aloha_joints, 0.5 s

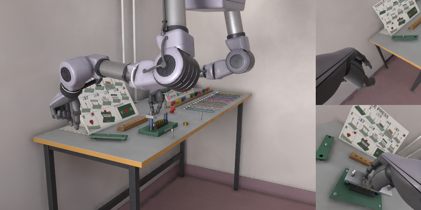R joints -21 -4 104 -8 -45 13, 357 -258 109, 3 6 -100, 98 -18 2, 1, tips 15 35 125, 21 58 125, 5 45 64, -12 43 57, -28 39 52. L joints -23 22 119 31 -57 -4, 354 300 181, -4 -14 -99, -97 26 0, 15, tips 15 -25 124, 22 -67 126, 5 -44 74, -11 -40 66, -27 -38 59. Torso joints 674. Base. Camera -421 1088 496, 48 -85 -23, -87 -49 0
[-0.398, 0.390, 2.069, 0.547, -1.003, -0.078, 0.16, 0.015, -0.025, 0.124, 0.022, -0.067, 0.126, 0.005, -0.044, 0.074, -0.011, -0.040, 0.066, -0.027, -0.038, 0.059, -0.370, -0.068, 1.816, -0.141, -0.784, 0.224, 0.02, 0.015, 0.035, 0.125, 0.021, 0.058, 0.125, 0.005, 0.045, 0.064, -0.012, 0.043, 0.057, -0.028, 0.039, 0.052, 0.674, 0.000, 0.000, 0.000]

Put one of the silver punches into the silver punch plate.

[-0.398, 0.390, 2.069, 0.547, -1.002, -0.078, 0.16, 0.015, -0.026, 0.124, 0.023, -0.067, 0.126, 0.005, -0.044, 0.074, -0.011, -0.040, 0.066, -0.027, -0.038, 0.059, -0.373, -0.070, 1.833, -0.140, -0.800, 0.220, 0.04, 0.015, 0.033, 0.125, 0.022, 0.060, 0.126, 0.005, 0.045, 0.064, -0.012, 0.042, 0.057, -0.028, 0.039, 0.052, 0.674, 0.000, 0.000, 0.000]
